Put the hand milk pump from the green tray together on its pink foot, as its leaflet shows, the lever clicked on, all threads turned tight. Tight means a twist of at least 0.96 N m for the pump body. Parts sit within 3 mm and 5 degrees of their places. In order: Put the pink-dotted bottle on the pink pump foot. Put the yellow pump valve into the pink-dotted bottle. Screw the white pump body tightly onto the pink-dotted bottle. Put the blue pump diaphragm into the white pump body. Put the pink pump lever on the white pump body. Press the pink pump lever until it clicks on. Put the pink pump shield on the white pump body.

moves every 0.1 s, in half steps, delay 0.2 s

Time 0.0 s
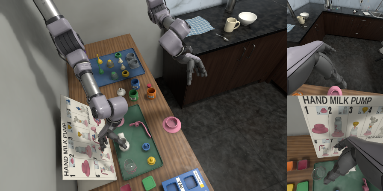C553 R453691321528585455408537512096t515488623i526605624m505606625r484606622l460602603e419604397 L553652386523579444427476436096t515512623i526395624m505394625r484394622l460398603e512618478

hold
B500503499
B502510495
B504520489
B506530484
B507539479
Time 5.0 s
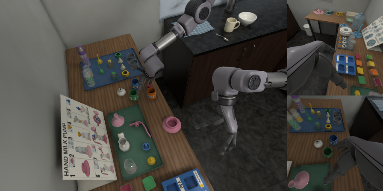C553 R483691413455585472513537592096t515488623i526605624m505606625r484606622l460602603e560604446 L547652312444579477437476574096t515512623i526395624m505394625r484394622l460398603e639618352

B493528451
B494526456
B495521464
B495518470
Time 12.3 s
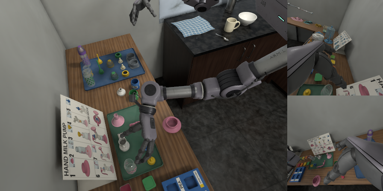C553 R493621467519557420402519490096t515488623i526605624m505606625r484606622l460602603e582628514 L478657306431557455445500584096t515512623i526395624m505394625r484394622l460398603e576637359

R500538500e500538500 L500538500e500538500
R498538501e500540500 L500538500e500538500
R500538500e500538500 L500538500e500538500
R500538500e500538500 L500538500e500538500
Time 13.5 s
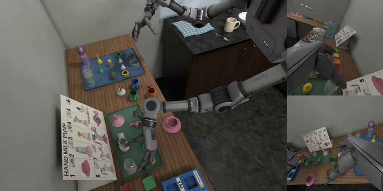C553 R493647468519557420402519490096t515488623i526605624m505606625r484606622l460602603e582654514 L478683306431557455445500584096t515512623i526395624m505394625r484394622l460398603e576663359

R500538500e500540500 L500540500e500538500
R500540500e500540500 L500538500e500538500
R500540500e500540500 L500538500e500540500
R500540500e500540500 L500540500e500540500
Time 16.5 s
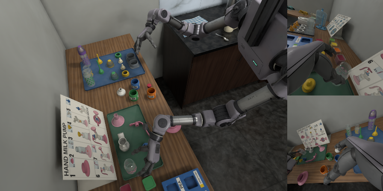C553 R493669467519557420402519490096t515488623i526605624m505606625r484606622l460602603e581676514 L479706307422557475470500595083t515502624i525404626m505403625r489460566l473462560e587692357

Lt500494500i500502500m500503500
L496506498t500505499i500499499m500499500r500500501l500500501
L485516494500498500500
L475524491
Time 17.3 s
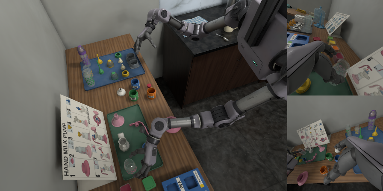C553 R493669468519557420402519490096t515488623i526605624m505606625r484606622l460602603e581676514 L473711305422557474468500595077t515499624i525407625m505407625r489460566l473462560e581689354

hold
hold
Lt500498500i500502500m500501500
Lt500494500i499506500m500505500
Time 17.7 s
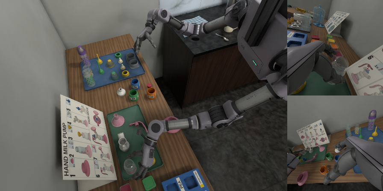C553 R493669468519557420402519490096t515488623i526605624m505606625r484606622l460602603e581676514 L471713304422557474468500595078t515500624i525407625m505407625r489460566l473462560e580688354

Lt500491500i499509500m500508500
Lt500490500i499510500m500510500
Lt500489500i499510500m500510500
Lt500495500i499505500m500505500
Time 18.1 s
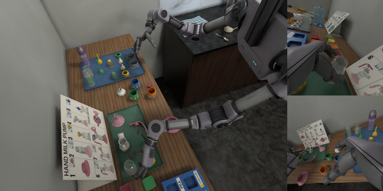C553 R493669468519557420402519490096t515488623i526605624m505606625r484606622l460602603e581676514 L471713304422557474468500595064t515493624i524415625m505413625r489460566l473462560e580688354

Lt500497500i500504500m500505500
Lt500496500m500503500
Lt501477496i499511498m500511497r500500498l500500498
Lt503460488i499518496m500518494r500500497
Lt503461488i499518496m500519494r500500497l500500497
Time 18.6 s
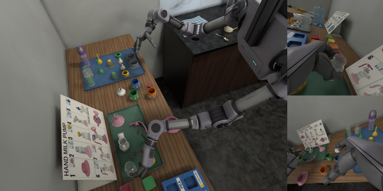C553 R493669468519557420402519490096t515488623i526605624m505606625r484606622l460602603e581676514 L472713304422557474468500595049t515486624i523423625m505420626r489460566l473462560e580688354

L500502500t503465490i499518497m500519495r500500497
Lt502472493i499515498m500516496r500500497l500500498
Lt501478496i499511499m500513498r500500497l500500498
Lt501485498i499508499m500509499r500500497l500500498
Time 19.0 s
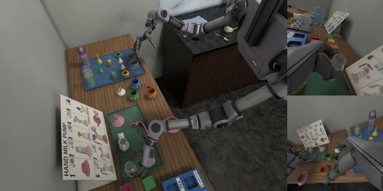C553 R493669467519557420402519490096t515488623i526605624m505606625r484606622l460602603e581676514 L471713304422557474468500595046t515484624i523424625m505421625r489460561l473462556e580688354

L500500500t500490499i500505499m500507499r500499497l500500498
L501484502t500493499i500503499m500505499l500499498
L502460503500502500500t500494499i500502500m500504499r500499499l500499498
L510446510498512501500r500499500l500499499
L520448520498522501500t501490499i500504500m500505499
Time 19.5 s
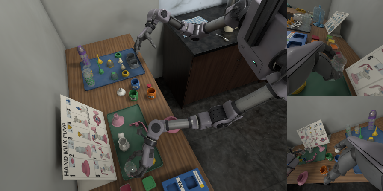C553 R493669468519557420402519490096t515488623i526605624m505606625r484606622l460602603e581676514 L472710304422557474468500595048t515485624i523424625m505421626r488459558l473462553e580688354

L534462534500536500500t501486498i500506499m500508498r500499500l500499499
L546472545500548500500t501485498i500506499r500499499
L554480552498554501500
L555482554498556501500t501486498r500499499
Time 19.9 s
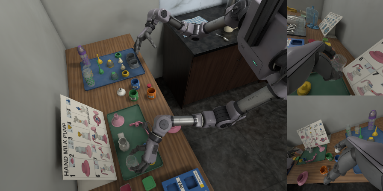C553 R493669468519557420402519490096t515488623i526605624m505606625r484606622l460602603e581676514 L477700311418557491489500599047t515485624i523424625m505421625r488458557l472461552e593696356

L554486552500556503500t501487498l500499499
L552488553500558503500
L552492553498556501500m500507499r500500499
L553496555498556501500
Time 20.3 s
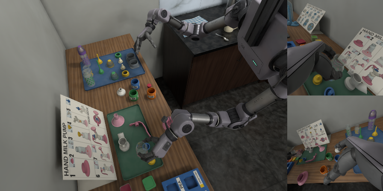C553 R493669468519557420402519490096t515488623i526605624m505606625r484606622l460602603e581676514 L489697324421556526531501595047t515485624i523425625m505421625r488457556l472460551e610702356

L556500558498558501500t501488499
L557502559498558501500
L559506558500560500500
L557508559500558500500t501489499i500504500m500506499
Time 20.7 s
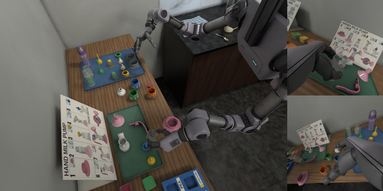C553 R493669468519557420402519490096t515488623i526605624m505606625r484606622l460602603e581676514 L502696338438556555568503573047t515485624i523425625m505421626r488457556l472459551e623704347

L557512559500558500500
L559516563500558500500t501490499m500505499
L558516561500556500500t501491499i500503499
L553516558500552500500t501492499
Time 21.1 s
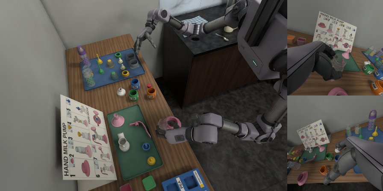C553 R493669468519557420402519490096t515488623i526605624m505606625r484606622l460602603e581676514 L516698353466556576592504538047t515485624i523424626m505421626r488457555l472459551e632702334

L540514545499542498500r500500501l500501501
L528510529499530498500t501490499
L513506513500516500500t501487498i500505499m500506498
Lt501486498m500507498
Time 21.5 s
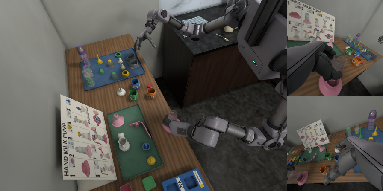C553 R493669468519557420402519490096t515488623i526605624m505606625r484606622l460602603e581676514 L528701365493556582600505505047t515486624i523424625m505421626r488457556l472460551e633701330

Ll500499499
L500500500i500506499r500500499
hold
L497504500503500498500
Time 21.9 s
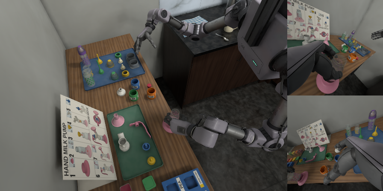C553 R493669468519557420402519490096t515488623i526605624m505606625r484606622l460602603e581676514 L529702365497556583600505500047t515485624i523424625m505421625r488457556l472460551e633701330

L493510501508500497500
L493514501506500498500
L498518501
L500522500502500499500
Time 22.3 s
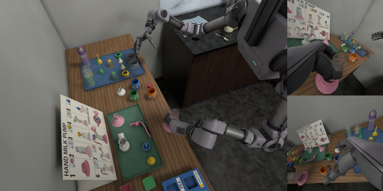C553 R493669467519557420402519490096t515488623i526605624m505606625r484606622l460602603e581676514 L528703366498553585600503500047t515485624i523425625m505421625r488457555l472459551e633701329

L500524500
L500524500
L500526500
L504528502t498485498i499508499m500509498
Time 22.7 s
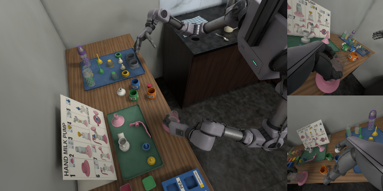C553 R493669467519557420402519490096t515488623i526605624m505606625r484606622l460602603e581676514 L527707366498552585600503501047t517485624i523424625m505421625r488457555l472459551e633701330

L507524505t497482497i499512499m500511498
L508520507499500498500t497480496i499514498m500513497
Lt498480496i499514498
L502502503t503480497i499510499m500511498
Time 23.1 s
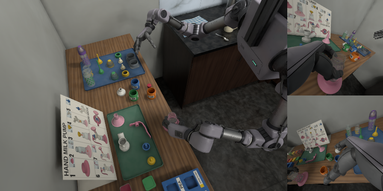C553 R493669467519557420402519490096t515488623i526605624m505606625r484606622l460602603e581676514 L528711365498553585600503501047t515484624i523423625m505421625r488457555l472459551e634702331

Lt504482497i499508499m500510498
R499500498 Lt504484497m500509498
Lt502485498i499507499m500507498
Lt501491499i500504499m500505499
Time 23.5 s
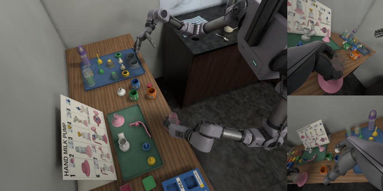C553 R493669467519557420402519490096t515488623i526605624m505606625r484606622l460602603e581676514 L528712366498553585600503501047t517485624i523423625m505422625r488457555l472459551e634702331

Lt499498500i500501500m500501500
Lt499500500i500499500m500499500
Lt499500500
Lt500501500i500499500m500499500
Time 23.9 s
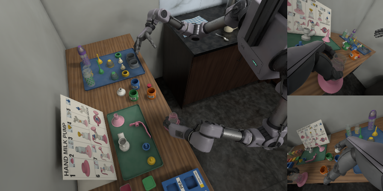C553 R493669467519557420402519490096t515488623i526605624m505606625r484606622l460602603e581676514 L528712366498553585600503501050t516486624i523422625m505421626r488457555l472459551e634702331

Li500499500m500499500
Lt500504500i500496500m500496500
Lt500507500i501493500m500493500r500502504l500502503
Lt499509500i501490500m500491500r500501505l500501504
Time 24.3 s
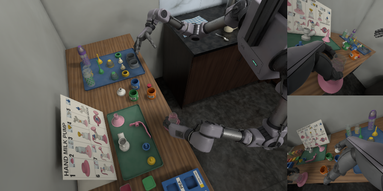C553 R493669468519557420402519490096t515488623i526605624m505606625r484606622l460602603e581676514 L528712366498553585600503501053t516488624i523420625m505418625r488457555l472459551e634702331

Lr500501505l500501504
Lr500501506l500501505
hold
L499494493r500501504l500501504
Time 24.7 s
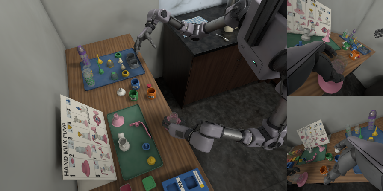C553 R493669468519557420402519490096t515488623i526605624m505606625r484606622l460602603e581676514 L528712366498553585600503501071t515496625i524410625m505410625r489459562l473461556e634702331

L500480474
L501466456
L501454443
L501450443
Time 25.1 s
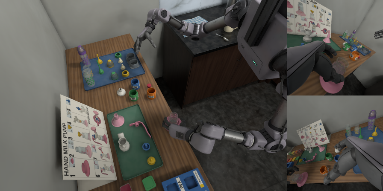C553 R493669468519557420402519490096t515488623i526605624m505606625r484606622l460602603e581676514 L528708361498553585600503501072t515497624i524410625m505410625r489460566l473462560e634699323

L502460458
L501476476
L501490492
hold
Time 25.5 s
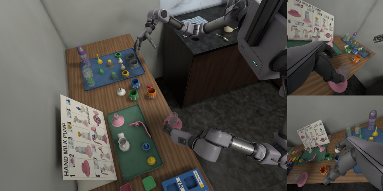C553 R493669467519557420402519490096t515488623i526605624m505606625r484606622l460602603e581676514 L528699351498553585600503501072t515497624i524410625m505410625r489460566l473462560e635690306

L500500500
hold
Li500499500
Lt500503500i500496500m500510497
Lt500508500i501491501m500528486
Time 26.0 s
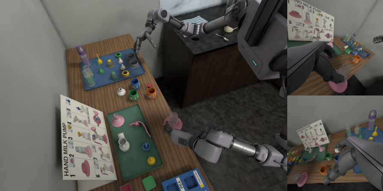C553 R493669467519557420402519490096t515488623i526605624m505606625r484606622l460602603e581676514 L528699351498553585600503501072t515497624i524410625m505410625r489460566l473462560e635690305

Lt500512499i501488500m500542465
Lt500512499i501490499m500532459
Lm500516466
hold
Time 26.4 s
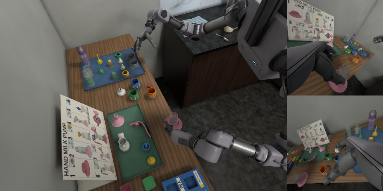C553 R493669468519557420402519490096t515488623i526605624m505606625r484606622l460602603e581676514 L528699351498553585600503501069t515507624i526398626m505448600r489460566l473462560e635690305

hold
hold
L480508478493504501500t500494502i500503501m500500499
L460518455484510500500t500490502i499506501
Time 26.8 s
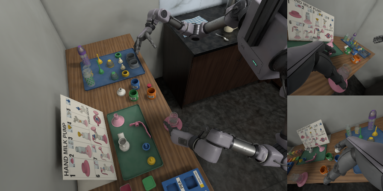C553 R493669468519557420402519490096t515488623i526605624m505606625r484606622l460602603e581676514 L528699351498553585600503501071t515512623i526397625m505456575r489460566l473462560e635690305

L449520441479512499500t500488501i499509500
L446522438477514500500t500489500i499510499
L446524438477514500500t500493500i499509499
L445524439476512499500i499509500
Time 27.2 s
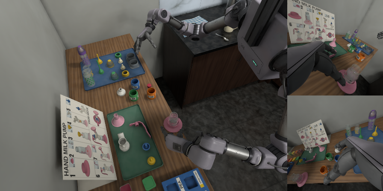C553 R493669467519557420402519490096t515488623i526605624m505606625r484606622l460602603e581676514 L520703341504563578600502493056t515502625i525406626m505456574r489460566l473462560e621688304

L443524438476512499500t500512498i499509500
L446524438477514500500i500506500
L448524437476514499500i499505500
L447524440476512499500t500493501i500504500
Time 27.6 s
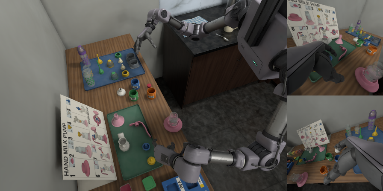C553 R493669468519557420402519490096t515488623i526605624m505606625r484606622l460602603e581676514 L508709326512575566598500483051t515503625i524417626m505456574r489460566l473462560e603685307

L448524444477512500500t501475501i499518497m500500498r500500498l500500498
L456520451480510500500t500498500i500501500m500501500r500500501l500501500
L469514464484506500500t500503499m500500501r500500501
L481510476490504500500t500504499m500500501l500500501
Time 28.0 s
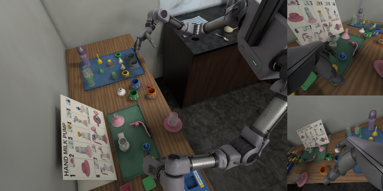C553 R493669468519557420402519490096t515488623i526605624m505606625r484606622l460602603e581676514 L497714313518584551596495473034t515492626i523430624m505456573r489460565l473462559e584677311

L491506489t500495499
Lt500491499
Lt500490500
Lt500488500i499513498m500500499r500500499l500500499
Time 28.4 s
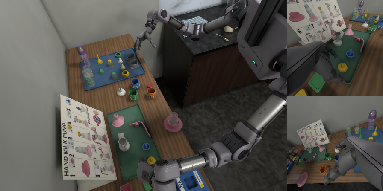C553 R493669467519557420402519490096t515488623i526605624m505606625r484606622l460602603e581676514 L494716308520587546595494471040t515495625i523422626m505456574r489460566l473462560e580674312

Lt502472496i498529492m500500497r500500497l500500497
L501502502t499501500i500497500m500500501r500501500l500500501
L505510506500496500500t499503500i501489502m500500501r500500501l500500501
L507520512500490500500t499510501i501484503
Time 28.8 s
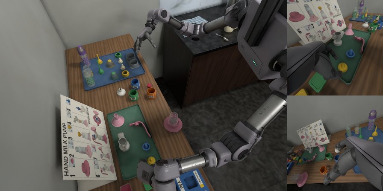C553 R493669468519557420402519490096t515488623i526605624m505606625r484606622l460602603e581676514 L494716308520587546595494471009t516474623i522441621m505456573r489460564l473462558e580674312

L508526514500490500500t500504500i501493501
L508528514500492500500t500503500
L504526512
L503524510
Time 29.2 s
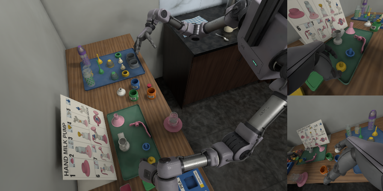C553 R493669468519557420402519490096t515488623i526605624m505606625r484606622l460602603e581676514 L495720311517587547597494476029t515484624i523423625m505456574r489460566l473462559e585679314

L502516506
L502510503
L501506502
hold
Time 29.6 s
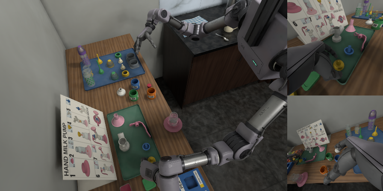C553 R493669468519557420402519490096t515488623i526605624m505606625r484606622l460602603e581676514 L496725313516587547597494478031t515485624i523422626m505456574r489460566l473462559e586681315

hold
Lt500498500i500502500
Lt500494500i499505500
Lt500491500i499508500
Lt500489500i499510500
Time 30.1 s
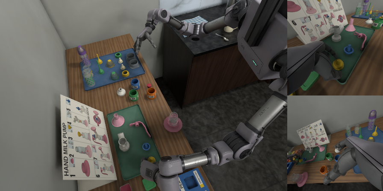C553 R493669468519557420402519490096t515488623i526605624m505606625r484606622l460602603e581676514 L496726313516587547597494478027t515483624i523424626m505456574r489460566l473462559e586681315

Lt500497500i499505500
Lt501497500i500505499m500500499r500500499l500500499
Lt500501500i500502500m500500501r500501500l500500501
Lt500497500i500504500m500500501r500500501l500500501
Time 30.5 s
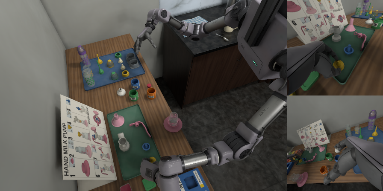C553 R493669468519557420402519490096t515488623i526605624m505606625r484606622l460602603e581676514 L496725313516587547597494478014t515475624i522434625m505456574r489460566l473462559e586681315

Lt500496500r500500501
Lt500496499i500503499m500500499r500500499l500500499
Lt500492498i499508498m500500497r500500497l500500497
Lt501489498i499510497
Lt501494499i500506499m500500497r500500497l500500497
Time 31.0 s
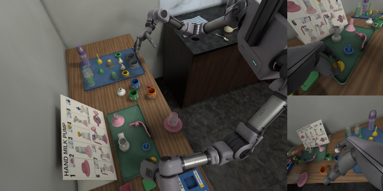C553 R493669468519557420402519490096t515488623i526605624m505606625r484606622l460602603e581676514 L496725313516587547597494478007t515470623i522438625m505456573r489460565l473462559e586681315

Lt500497499i500503499m500500497r500500497
Lm500500497r500500497l500500498
Lt500499500i500501500m500500497r500500497l500500498
Lt500501500i500498500m500500497r500499498l500499498
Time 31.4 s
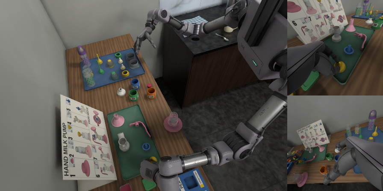C553 R493669467519557420402519490096t515488623i526605624m505606625r484606622l460602603e581676514 L496725313516587547597494478003t515467623i521441624m505456569r489460561l473462556e586681315

hold
Lt500506501i501494501m500500501r500499501l500500501
Lt499513502i501488502m500500505r500500505l500501504
Lt499517501i501484501m500500506r500501506l500501505
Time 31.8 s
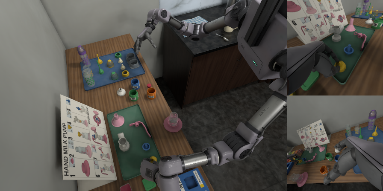C553 R493669468519557420402519490096t515488623i526605624m505606625r484606622l460602603e581676514 L496725313516587547597494478005t516468623i522439624m505456567r488459559l473462554e586681315

Lt499515500i501487500m500500505r500501505l500500504
Lt500511500m500500503
Lt500507500
hold
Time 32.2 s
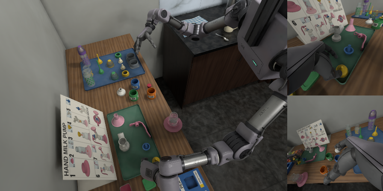C553 R493669468519557420402519490096t515488623i526605624m505606625r484606622l460602603e581676514 L496725313516587547597494478031t515485624i523422625m505456574r489460566l473462559e586681315

hold
L502504506500506500500
L505508509500510500500t500499500
L505510509500510500500
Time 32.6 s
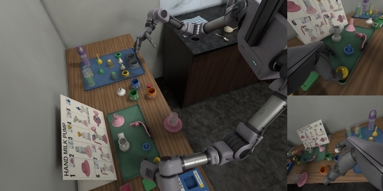C553 R493669467519557420402519490096t515488623i526605624m505606625r484606622l460602603e581676514 L496726313517587547597494476034t515489624i523422625m505456574r489460566l473462559e585681315

L505516506500506500500t500498500
L505518506
L506518508t498500500i500501500
L506518508i499505500
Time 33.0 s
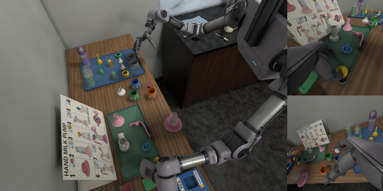C553 R493669467519557420402519490096t515488623i526605624m505606625r484606622l460602603e581676514 L496726314520587545596493471034t518489624i523422625m505456574r489460566l473462559e583680316

Li499508500
Li499510500
Li499510500
Lt498494501i500501500m500500499
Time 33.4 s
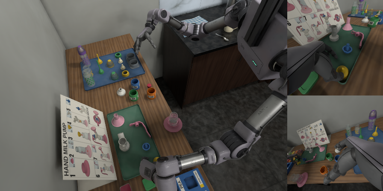C553 R493669467519557420402519490096t515488623i526605624m505606625r484606622l460602603e581676514 L496726314520587545595493471032t518490624i523430625m505456574r489460566l473462559e583679316

Lt498491500i500501499m500500497r500500498l500500498
Li500499499r500500497
Lm500500497r500500497l500500497
Lm500500497r500500497
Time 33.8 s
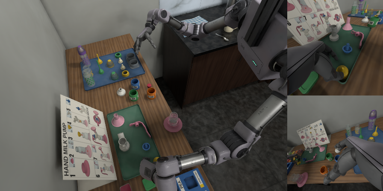C553 R493669467519557420402519490096t515488623i526605624m505606625r484606622l460602603e581676514 L496726313521587545595492471028t518488624i522433625m505456572r489460564l473462558e583679316

Lm500500497l500500498
Lm500500497r500499498l500499498
L508514504501500502500
Lr500499499
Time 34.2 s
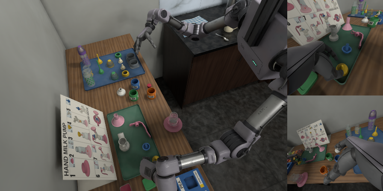C553 R493669467519557420402519490096t515488623i526605624m505606625r484606622l460602603e581676514 L496727314520587545595493471022t520482623i522433624m505456568r489460561l473462555e583680316

L505514503
hold
Lr500500499
hold
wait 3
